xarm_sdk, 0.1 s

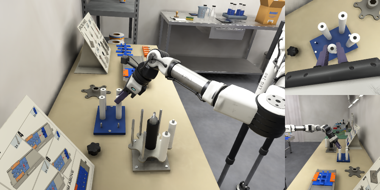R 826 -217 109, 52 -31 -80, -51 -86 0, 21. Camera 1017 438 546, -34 -78 -52, -93 36 7
arm.set_servo_cartesian([826.3, -217.4, 108.6, 179.7, -37.0, -30.5])
arm.set_gripper_position(165)

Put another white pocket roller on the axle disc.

arm.set_servo_cartesian([826.8, -214.8, 147.1, 179.8, -37.0, -30.6])
arm.set_gripper_position(0)
